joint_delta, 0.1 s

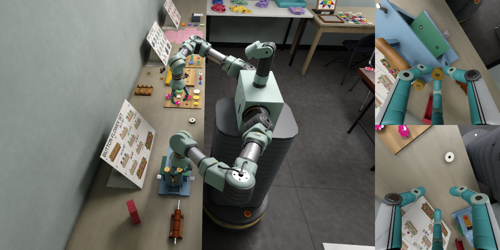R joints 107 32 -92 110 -112 113 101, 443 -125 235, 1 -2 -100, -50 87 -2, 57, tips 0 -37 147, 31 18 147, -32 19 147. L joints 124 70 -123 125 -107 90 -165, 391 330 166, 7 -12 -99, -99 15 -9, 24, tips 0 21 146, 18 -10 148, -17 -10 147. Torso joints 339. Base. Camera 311 928 1056, 5 -71 -70, -100 -7 0

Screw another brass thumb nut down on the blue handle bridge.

R500500500499500500499501i500500500m500500500 L491502517499498511661506t500502500i503499499m497499500 B500500500
